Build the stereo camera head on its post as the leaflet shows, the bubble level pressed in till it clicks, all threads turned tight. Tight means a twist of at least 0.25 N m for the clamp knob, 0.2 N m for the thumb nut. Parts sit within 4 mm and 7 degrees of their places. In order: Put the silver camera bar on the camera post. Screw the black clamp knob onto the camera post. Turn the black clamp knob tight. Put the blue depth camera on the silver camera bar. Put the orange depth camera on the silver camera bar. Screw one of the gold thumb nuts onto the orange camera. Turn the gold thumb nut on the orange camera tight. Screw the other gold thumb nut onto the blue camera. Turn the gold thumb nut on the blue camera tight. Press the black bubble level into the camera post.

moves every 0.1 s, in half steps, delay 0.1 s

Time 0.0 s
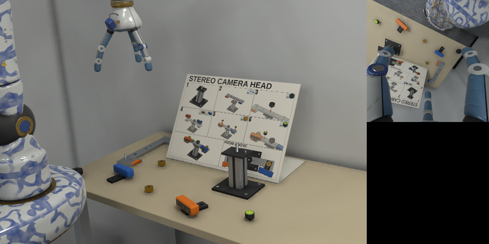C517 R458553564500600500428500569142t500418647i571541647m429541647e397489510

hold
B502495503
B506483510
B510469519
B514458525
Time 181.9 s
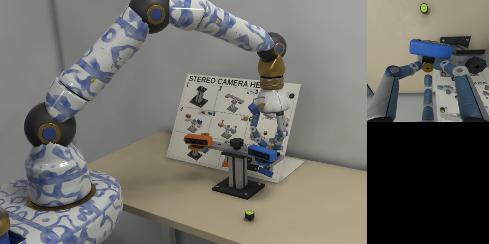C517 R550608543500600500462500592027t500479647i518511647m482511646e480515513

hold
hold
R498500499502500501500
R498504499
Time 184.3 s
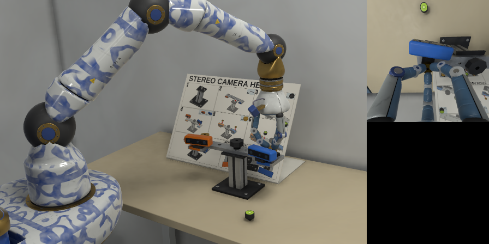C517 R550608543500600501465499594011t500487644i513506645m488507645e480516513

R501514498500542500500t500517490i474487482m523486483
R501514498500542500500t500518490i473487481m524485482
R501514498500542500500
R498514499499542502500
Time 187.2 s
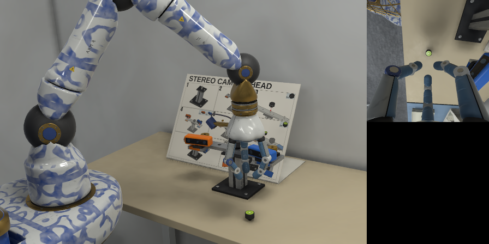C517 R530614513501600501587499550028t500478647i519511646m481511646e465502509

R509592508498504499500t500497500i503501500m497501500
R511566512t500495500i505502500m496502500
R508544510
R503522507
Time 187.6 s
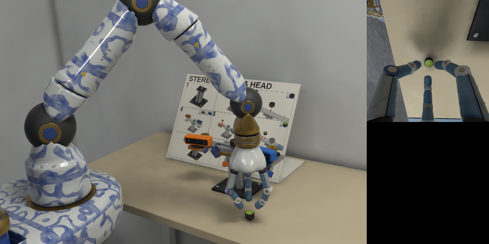C517 R530635514500600500590500543035t500474647i522513646m478512646e475511511

R501508503
hold
hold
R500502500
R500504500501500503500
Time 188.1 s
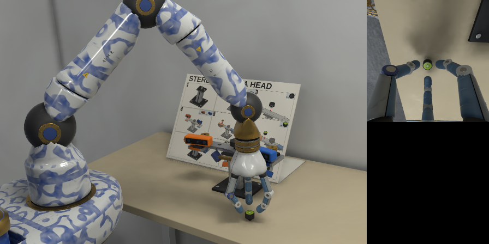C517 R531637514501600500590499543038t500473647i524513646m477513647e477512512

R500508500
R501510498
R500510500
R500510500
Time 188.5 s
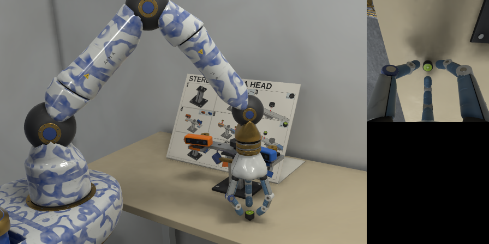C517 R531639514499600501590500543038t500473647i524513646m477513647e478514512

R500510500
R500510500
R500508500
hold
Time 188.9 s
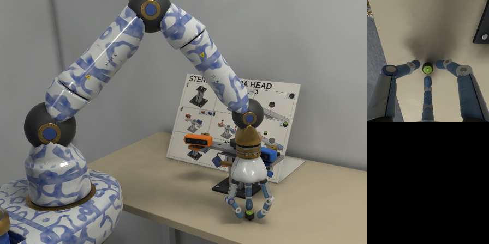C517 R530641514499600501590500543038t500473647i524513646m477513647e480515512

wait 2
Rt500505500i496498500m504498500
hold
Rt500505500i496498500m504498500
Rt500505500i496498500m504498500
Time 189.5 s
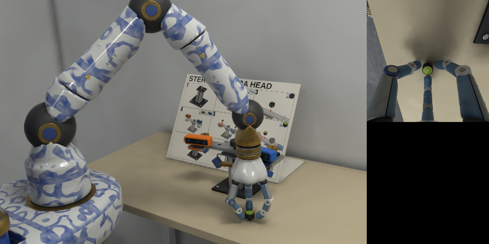C517 R531641514499600501590500543032t500477647i521512646m479512647e480515512

Rt500505500i496498500m504498500
Rt500505500i496498500m504498500
Rt500505500i496498500m504497500
Rt500501500i499500500m501499500
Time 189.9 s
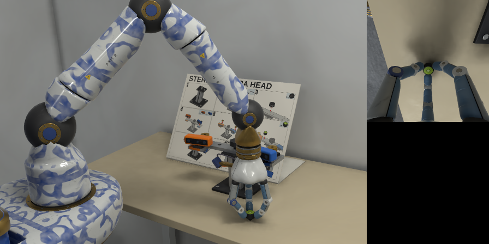C517 R531641514499600501590500543022t500482647i517510647m483510647e480515512

Rt500503498i496497498m505497497
Rt500506496i492495495m509495495
Rt500509496i489493494m511494494
hold
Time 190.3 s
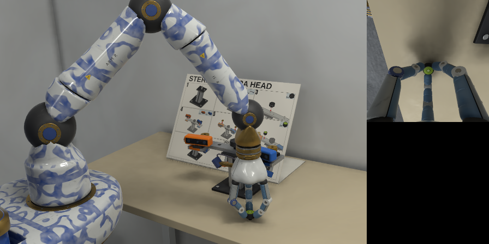C517 R531641514499600501590500543019t500483646i516509646m485509646e480515512

Ri490495495
hold
hold
R498486499
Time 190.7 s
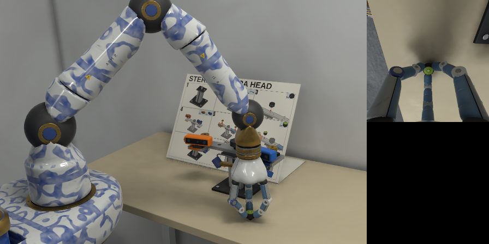C517 R531641514499600501590500543019t500484646i516509646m485509646e480515512

R497468498
R488448492
R480434490
R473418504500504500500
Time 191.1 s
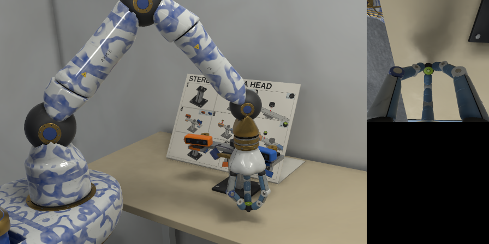C517 R529633513500600501590500543019t500484646i516509646m485509646e476511511

R470406524500510500500
R470406550500520500500
R474416574501530503500
R478430593501538503500
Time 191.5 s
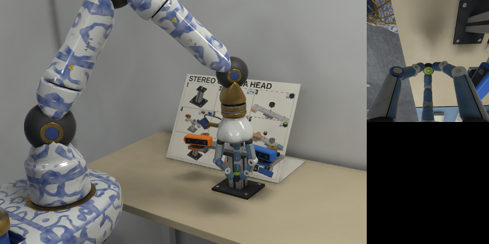C517 R523614520501600501594499533019t500484646i516509646m485509646e462501511

R480442604501544503500
R485454612500548500500
R487466616500550500500
R489480617502550501500
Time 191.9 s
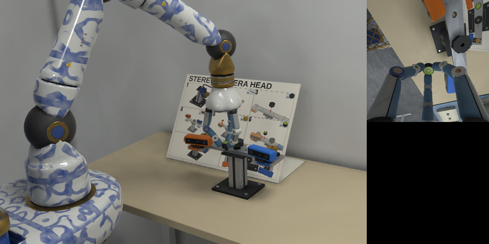C517 R519603542500600500600500501019t500484646i516509646m485509646e453498518

R490494615502550501500
R493514600500544500500
R497528579501534498500
R498536547503520499500
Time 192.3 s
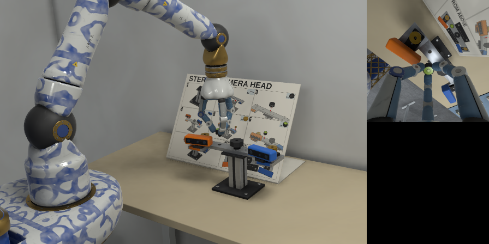C517 R516603565500600500594500467019t500484646i516509646m485509646e453501528

R499534516503508499500
R501522503
hold
hold
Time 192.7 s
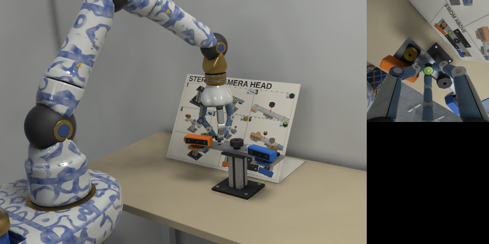C517 R516609569500600501592500461019t500484646i516509646m485509646e455504533

hold
R499502497
R499506497
R499508497499500502500
R498508499
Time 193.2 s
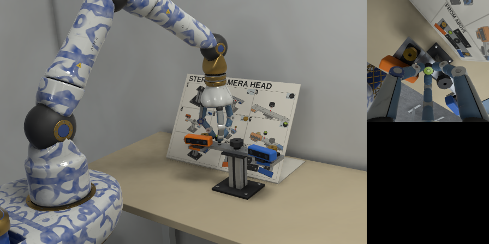C517 R516609568500600501592500461019t500484646i516509646m485509646e455504533

R500506500
R500506500
R500506500
R500506500
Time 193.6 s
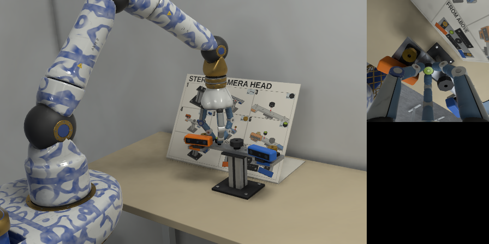C517 R516611568499600501592501461019t500484646i516509646m485509646e456505534

R501506498
R501506498
R500504500
hold
